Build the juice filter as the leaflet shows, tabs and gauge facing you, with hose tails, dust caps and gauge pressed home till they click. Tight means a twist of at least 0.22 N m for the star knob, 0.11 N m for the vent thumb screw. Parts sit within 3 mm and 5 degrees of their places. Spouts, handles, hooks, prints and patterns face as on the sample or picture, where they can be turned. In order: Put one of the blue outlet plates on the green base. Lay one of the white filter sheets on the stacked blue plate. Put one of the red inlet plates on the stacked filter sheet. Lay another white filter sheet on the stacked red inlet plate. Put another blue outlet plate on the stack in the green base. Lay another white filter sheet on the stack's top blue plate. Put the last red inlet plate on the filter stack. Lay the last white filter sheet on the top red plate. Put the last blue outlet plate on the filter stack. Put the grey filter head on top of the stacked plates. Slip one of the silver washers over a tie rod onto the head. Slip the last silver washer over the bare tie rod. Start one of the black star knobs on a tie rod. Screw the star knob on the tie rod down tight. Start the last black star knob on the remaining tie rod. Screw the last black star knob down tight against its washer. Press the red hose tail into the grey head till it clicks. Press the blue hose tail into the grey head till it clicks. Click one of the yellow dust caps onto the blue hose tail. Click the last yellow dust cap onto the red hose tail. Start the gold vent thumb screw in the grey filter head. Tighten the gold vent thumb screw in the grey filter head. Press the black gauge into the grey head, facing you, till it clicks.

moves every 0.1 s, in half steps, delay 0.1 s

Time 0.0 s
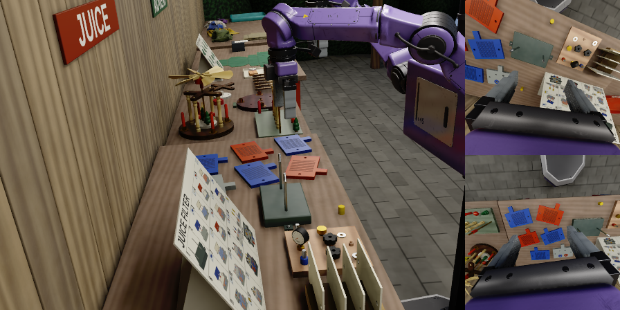C523 R566580624500600500515500401094e617565677 L529596534500600500515500401094e607551504

hold
R500496500 L500496500
R500484500e500484500 L500484500e500484500
R500466500e500466500 L500466500e500466500
R500448500e500448500 L500448500e500450500
R502434498e502436496 L502434498e500444502
R502432498e502436496 L502432498e500444502
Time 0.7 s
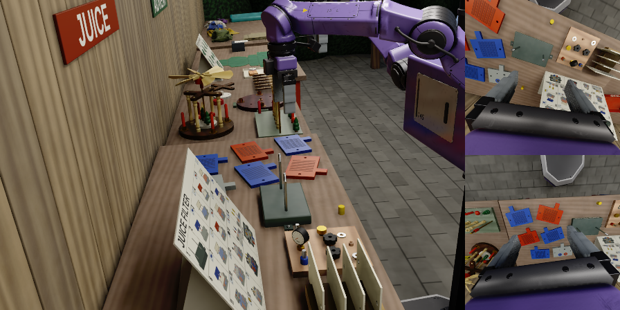C523 R566575624500600500515500401094e617561677 L529591534500600500515500401094e607547504

R502438500e502440498 L500438500e500446502
R500442500e500444500 L500442500e500446500
R500444500e500444500 L500446500e500446500
R500446500e500446500 L500446500e500446500
R500448500e500446500 L500446500e500446500
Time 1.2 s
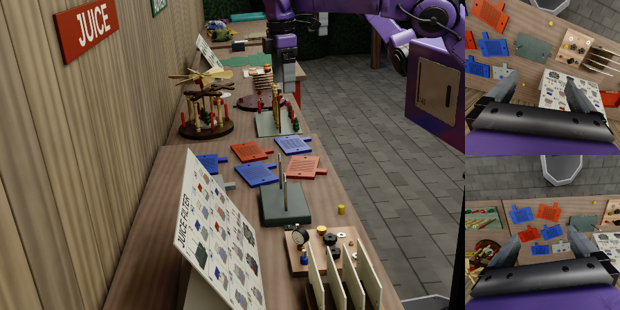C523 R566562624500600500515500401094e617548677 L529579534500600500515500401094e607536504

R500452500e500450502 L500450498e500444498
R500462500e496458506 L500462500e500446496
Le500464496
R500490500
L500498500
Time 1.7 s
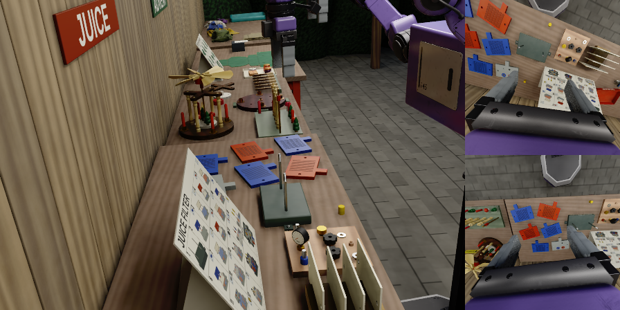C523 R566553624500600500515500401094e617539677 L529570534500600500515500401094e607525504

hold
hold
hold
hold
B505500500
B518500500
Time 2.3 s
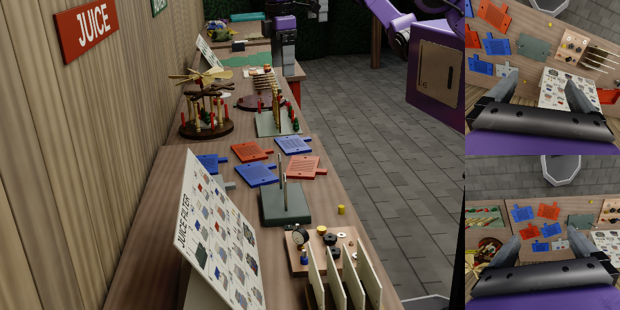C523 R566553624500600500515500401094e617539677 L529569534500600500515500401094e607525504

B532500500
B539500499
B535500499
B521500500
hold
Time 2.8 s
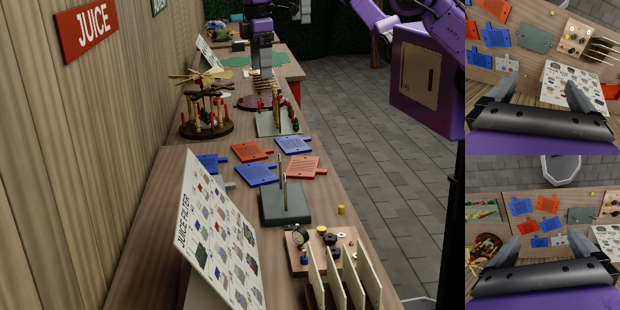C523 R550554622500600500514500401094e602539675 L513570532500600500514500401094e592525502

hold
hold
hold
hold
hold
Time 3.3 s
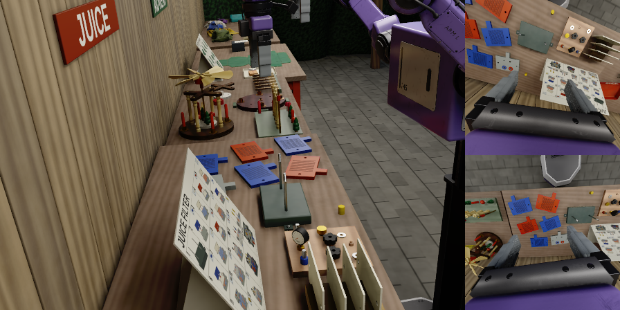C523 R553552623499600500515500401094e601539675 L516568532499600500514500401094e591524501

hold
hold
hold
hold
hold
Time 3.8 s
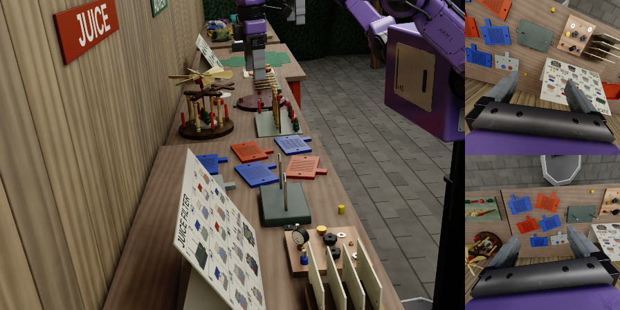C523 R549553622500600500515500401094e601539675 L513569532500600500515500401094e590525501

hold
hold
hold
hold
hold
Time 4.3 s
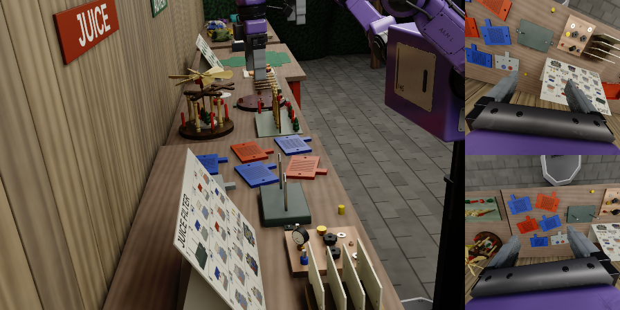C523 R549553622500600500515500401094e601539675 L512570532500600500515500401094e590525501

hold
hold
hold
hold
hold
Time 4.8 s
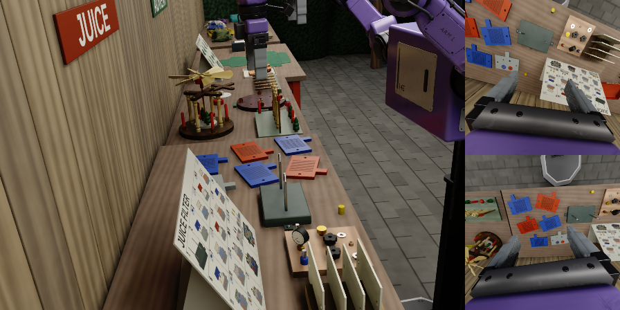C523 R550553622500600500515500401094e601539675 L513569532500600500514500401094e591525501

hold
hold
R502500500
hold
R502498500
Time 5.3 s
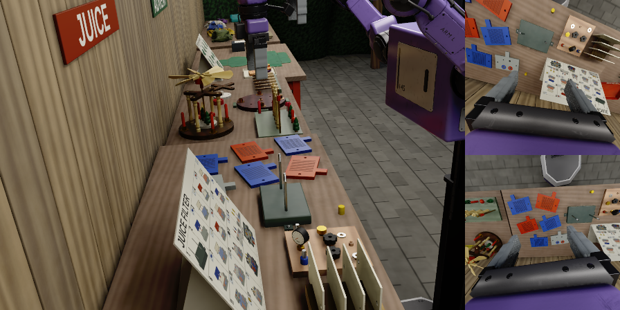C523 R550553622500600500515500401094e601539675 L513569532500600500514500401094e591525501

hold
hold
hold
hold
R496520498 L503512484500492500497
R490544498500498500494 L508528466500484500490
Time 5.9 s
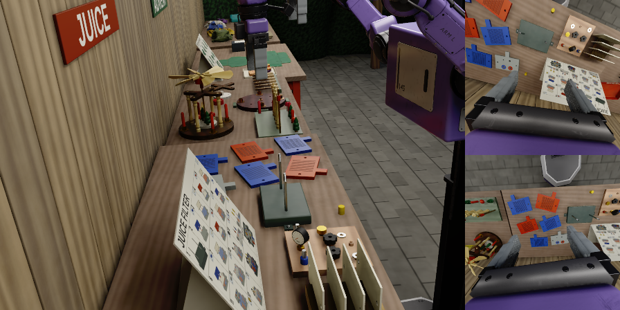C523 R550553622500600500515500401094e601538675 L513569532500600500515500401094e591525501

R482574497500496500500 L513548443500474500500
R476596497500494500495 L518562423500466500493
R472616497500494500500 L520574409500458500500
R470626497500494500495e477574523 L523580401500454500493
R468630496500494500500 L525584397500452500500
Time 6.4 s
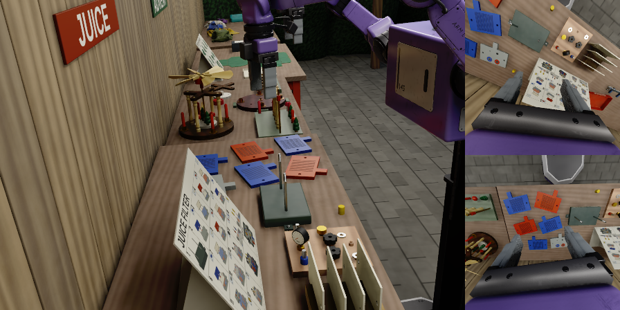C523 R546570622500600500518500402079e597547678 L516580519500600500535500406069e595520495

R468632496500494500496 L525586397500452500493
R468634496500494502500 L525586397500452500500
R468634496500494502496 L525586395500452500493
R468632496500494502500 L525586395500452500500e508502462
R468632496498494500496 L525586395500452500493e502506462
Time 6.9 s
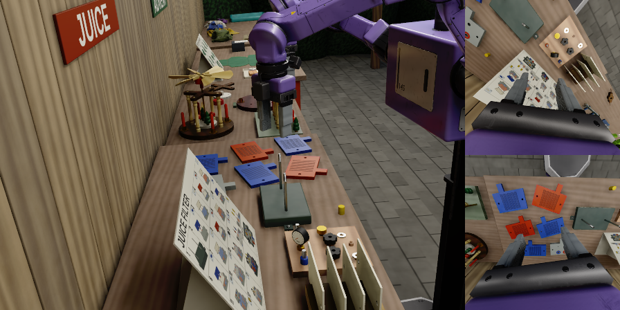C523 R539597621500600500522500402072e594559681 L521598498500600500565500424056e599517486

R468632496498492500500 L525586397500452500500e498510464
R468634496500492502496 L523586397498452500493e494514468
R468634496500492502500 L523586397498450500500
R468634496500494502495 L523586397498452500493
R468632496500494500500 L525586395500452500500
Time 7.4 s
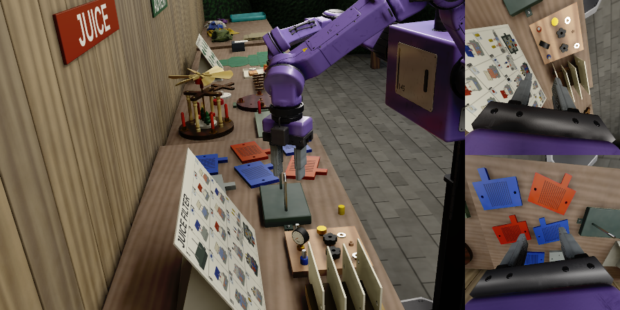C523 R533625620500600500527500404058e591566681 L525616477500600500587500450034e599519479

R468632498500494500496e463526482 L525586395500452500493
R468634498500494502500 L525586395500452500500
R468634496500494502496 L525586397498452500493
R468630496500494502500 L523582401498452500500
R470622497500494502500 L521580407498456500500
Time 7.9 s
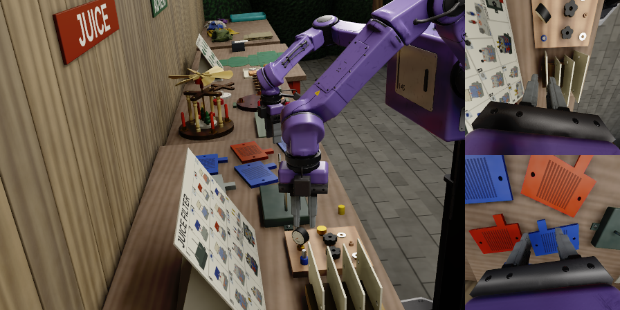C523 R527649620500600500530500405051e583571677 L530632458500600500598500479021e595525472

R478604499 L515572429500466502500
R484582499 L512562453500478502500
R492550500e485520489 L507540476
L504522490498496500500
hold
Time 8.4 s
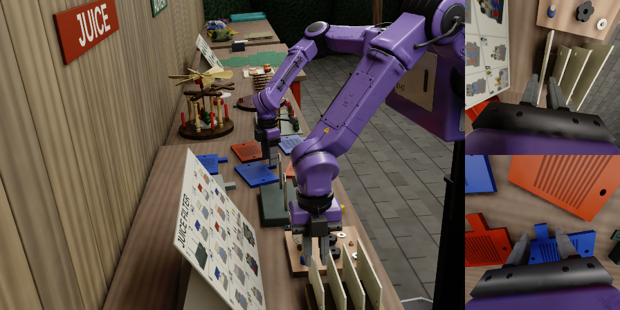C523 R522670619500600500533500406051e575575671 L533646444500600500600500501021e590533466

hold
hold
R500500500
hold
hold
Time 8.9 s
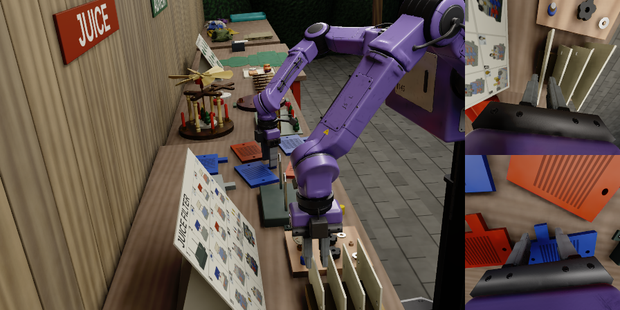C523 R522670619500600500533500406051e575576671 L533647443500600500600500502021e590534466

R500500502
R498500502
hold
hold
hold
hold
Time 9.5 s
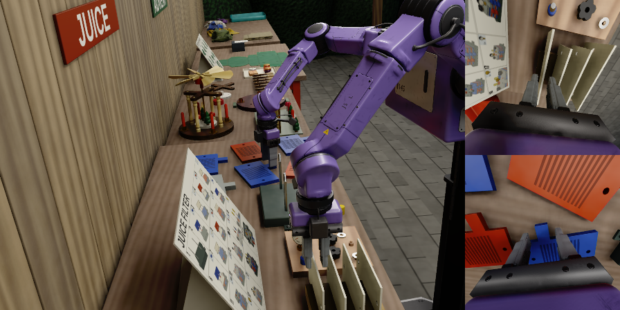C523 R522670619500600500533500406051e575576671 L533647444500600500600500502021e590534466

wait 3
R502510500500498498500 L500512500
R504520500 L502524502
R504526500 L502534502502500500500
R502526500 L500536500
R500518498 L500526500
hold
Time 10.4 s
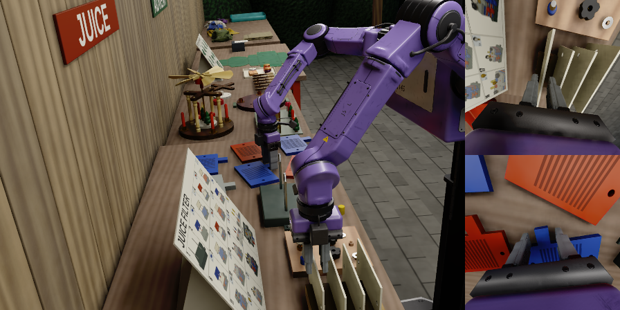C523 R523674619501600500533500406051e574577670 L533651444500600500600500501021e588537465

R500504500
R500500502498500500460 L502502500500500500479
R500500502498500500460
R500500500500500500470
hold
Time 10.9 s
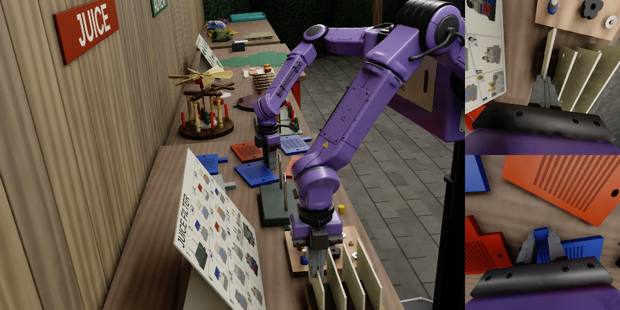C523 R522675619501600500534500406025e574578670 L533653444500600500600500502003e588538465

hold
hold
R500478498
R502452496
R505418480500504502500
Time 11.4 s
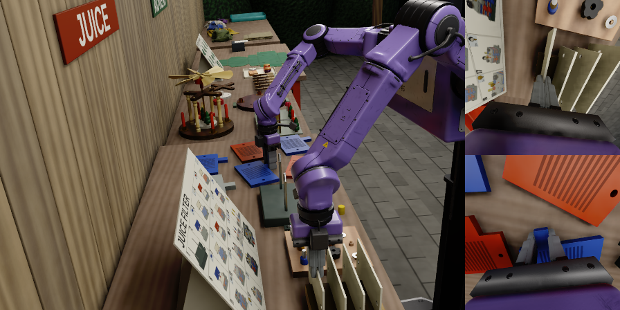C523 R523674619501600500534500406025e574578670 L533653444500600500600500502003e588538465

R512394461498510502500e514468511
R517380445500514500500e508462504
R521374437500516500500e502460498
R523372431500516500500
R526374425500516500500
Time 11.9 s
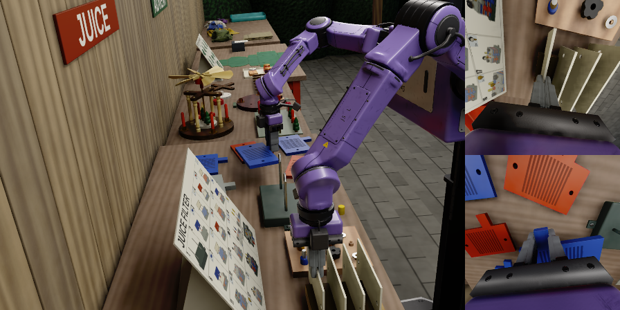C523 R525652611500600500526500404025e576571672 L533653444500600500600500502003e588538465

R532390409498516498500
R537412394500516498500e464448452
R542442378500516500500e451454434
R545468366500516500500e444462421
R547486362498516500500e442466407
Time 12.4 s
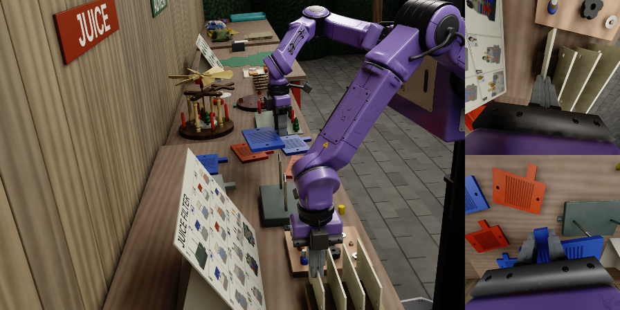C523 R532633591500600501515501401025e571560664 L533653444500600500600500502003e588538465

R547494360498516500500e445468399
R547498364498516500500e451472394
R544500372498514500500e457480394
R535508398498512502500
R526518427
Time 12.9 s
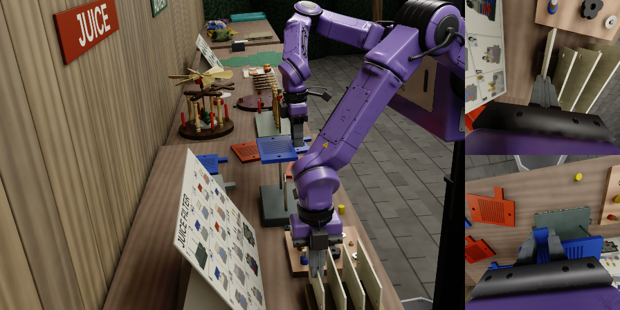C523 R541632564501600501504501400025e560554644 L533653444500600500600500502003e587538465

R514524459
R507524482498502500500
hold
hold
R500502500
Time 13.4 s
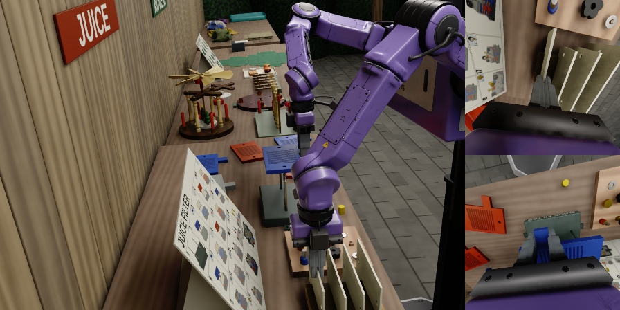C523 R544636557501600500501500400025e557554635 L533653444500600500600500502003e587538465

hold
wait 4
R500504500500500502500
R500512500
R500522500
R498528500
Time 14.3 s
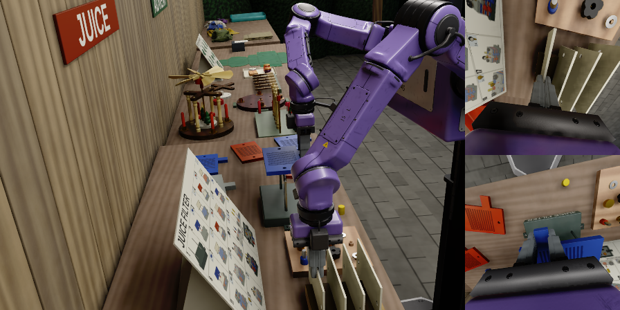C523 R544638557500600500501500400025e556554635 L533653444500600500600500502003e587538465

R498532500e494520500
R498532500498500502500e494522500
R500526500e494522498
R502518500
hold
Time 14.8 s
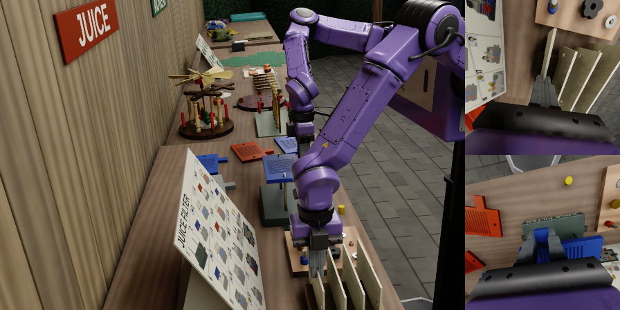C523 R543644557500600500501500400025e555558634 L533653444500600500600500502003e587538465

R502504500 L500500500
hold
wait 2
R500520500
R500542500
R500568500
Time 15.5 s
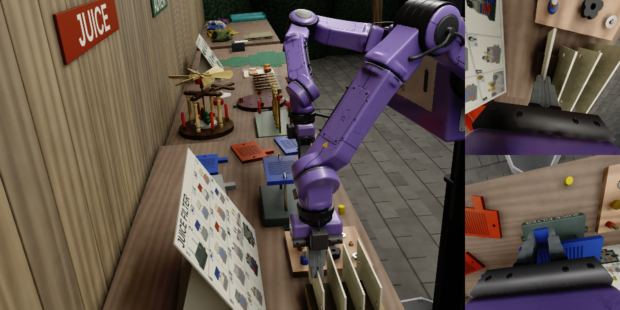C523 R544645557500600499501499400025e555559634 L533653444500600500600500502003e587538465

R500580500e489544485
R500584500e489550485
R500582500e491548488
R500566500e493540486
R500550500e495532488
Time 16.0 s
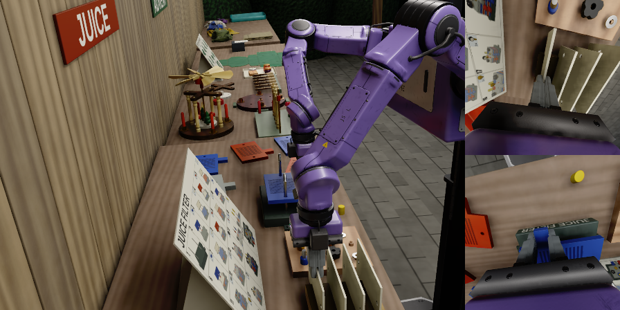C523 R544661556500600500501500400025e553567631 L533653444500600500600500502003e587538465

R500528500
hold
hold
hold
R500500500500500500513
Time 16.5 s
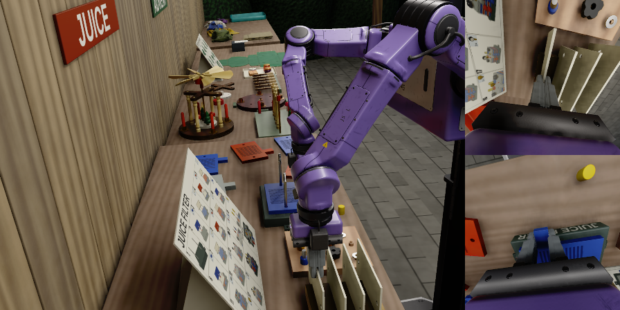C523 R544668556500600499501499400025e552571629 L533653444500600500600500502003e587538465

hold
hold
hold
R502496500 L500496500
R504478502 L500478500
R510458508500502500503 L500456502
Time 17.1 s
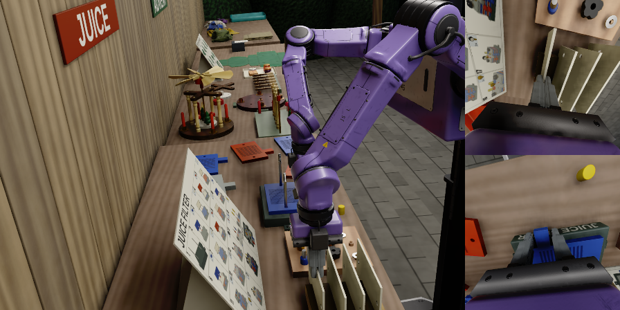C523 R544667556500600500501500400038e552571629 L533653444500600500600500502003e587538465

R522458539500508500500e512468543 L498426508500500502500e534456508
R536472574500514500500e522472573 L497410522500500508500
R549494608500520500500e533484598 L489422552499500522500
R556508625500524500505e545492614 L482446579498500534500
R558516633500526500500e554498617 L477468601500500542500
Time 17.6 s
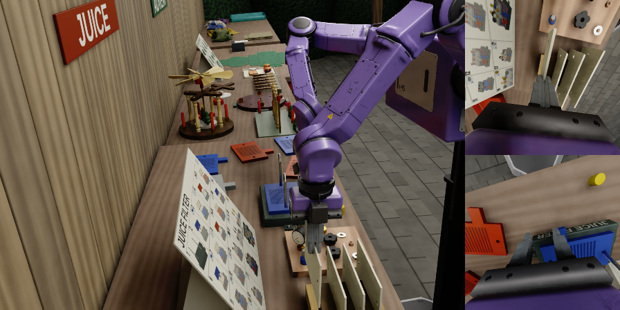C523 R549662568499600499494499400047e555566639 L532639448493600500600507501003e594529467

R558520633500526498503e566506619 L475478611500500546500
R558520631502526498500e578514620 L475482613500500548500
R554520621502524498500 L477484609500500548500
R542514586 L484488579500500534500
R524508547500510500500 L492492544501500520500e505490530
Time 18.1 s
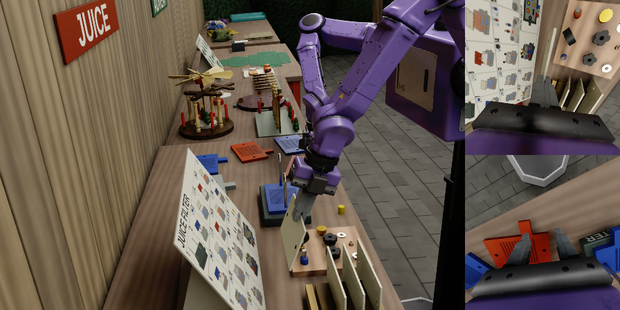C523 R561666594500600499476499403049e569567664 L527635470462593499593538501003e600519476

L495498514e499496524
R500502502 Le495498524
R498502498502500500500 Le493498524
Le493498526
Le493500530
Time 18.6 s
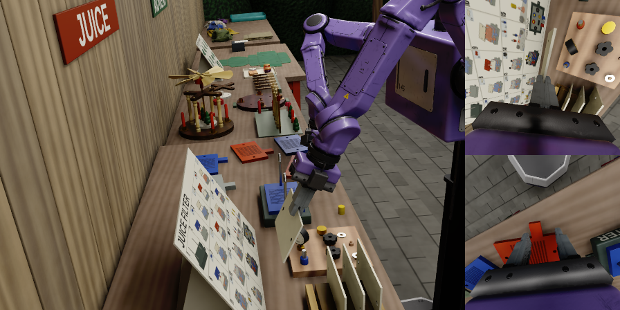C523 R562666598500600500473499404049e574568670 L526635473457590500590543502003e600518482

Le492500532
Le492500538
Le490502542
Le490504552
R502506506 L497498514500500506500
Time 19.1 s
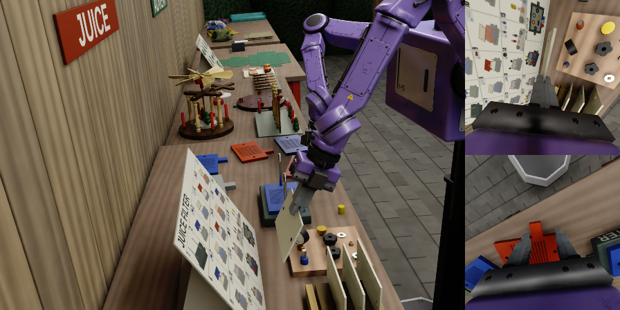C523 R562666598499600500473500404049e574568669 L526635473457590500590543501003e598518488

R507518514500502500500 L492496542499500518500
R511526523500504500500 L489492570499500528500e538510340
R511522517 L488488590500502536500e536540295
R506512508 L487482599500502544500e519568319
L485480605500500550500
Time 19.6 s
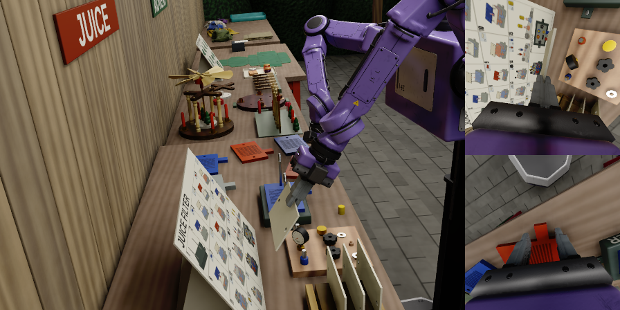C523 R564670601499600500472500404049e575570671 L525634485445584499584555500003e601519474

L489480610501498554500
L496484614501498554500
L506488616501500554500
L516494615501502552500
L523500613501502552500
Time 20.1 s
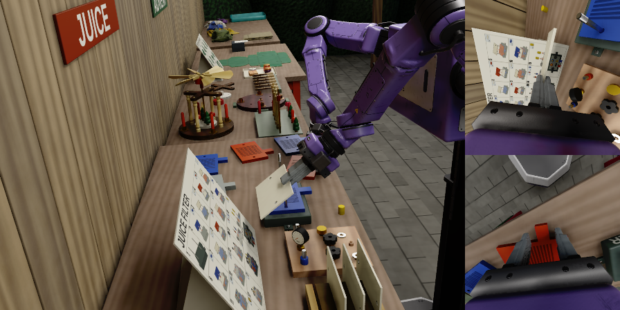C523 R564670601499600500472500404049e576570671 L524632504421562498562579500003e595532461

L527502611502502552500
L531504614502502550500
L533502614500500550500
L533504612500500550500e454570674
L533502608500500548500e470578657
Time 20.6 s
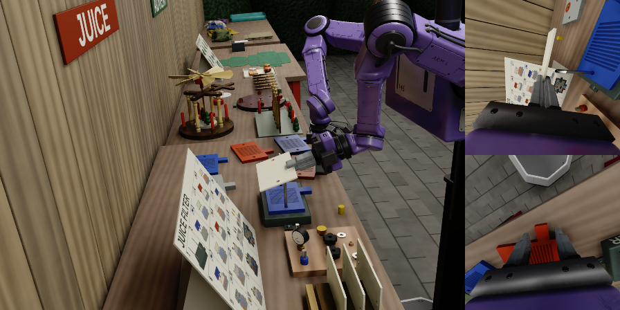C523 R564670601499600500472500404049e576570671 L529632530404527499527596500003e578541488

L533504598502500544500e484582633
L526510575502500534500e493574602
L520518551501500524500e495564566
L511524527e493552528
L506524510500500506500e492540508
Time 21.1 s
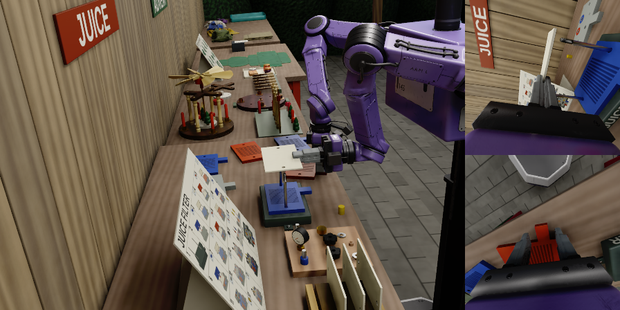C523 R564670601499600500472500404049e576570671 L534634546400501499501600500003e574556514

hold
L500508498
hold
hold
hold
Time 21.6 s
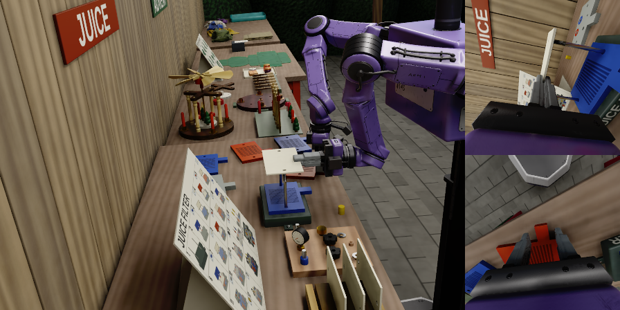C523 R564670601499600500472500404049e575570671 L535637547400500499500600500003e573561515

hold
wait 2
R500510500 L502506500
R500520500500500498500 L502512500e496516496
R500526500 L502520500e494528494
R500526498 L500526500e492532492
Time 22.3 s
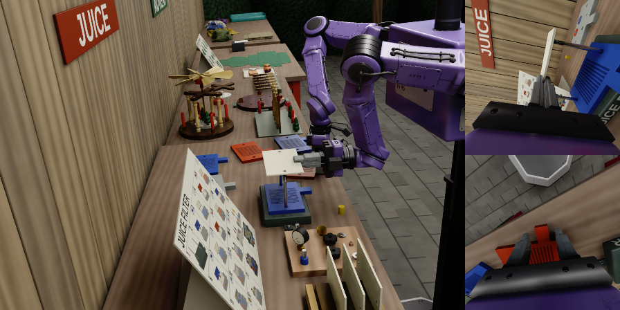C523 R564672601500600500472500404049e575571671 L535638547400500499500600500003e573562515

R500518498 L500530500e492536492
L500530500e492538490
L502526500e494536492
L502520500e494526490
L500512500e496516492
